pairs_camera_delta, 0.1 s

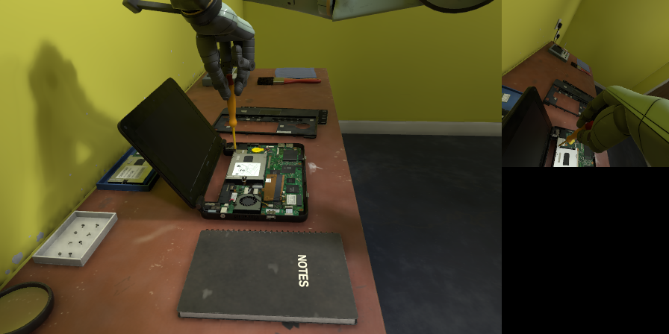R -43 -152 684, 11 84 53, 45 -52 73, 3, tips 19 45 148, 31 65 150, 7 68 149, -14 52 67. Camera 359, -4 -87 -49

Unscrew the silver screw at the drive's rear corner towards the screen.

position x=+2 y=+2 z=+0 rotation rx=-0.5 ry=-12.2 rz=-6.8 grip=-3 thumb thumb_x=+1 thumb_y=+15 thumb_z=-5 index index_x=-2 index_y=-7 index_z=-3 middle middle_x=+0 middle_y=-10 middle_z=-4 ring ring_x=+0 ring_y=+0 ring_z=+0
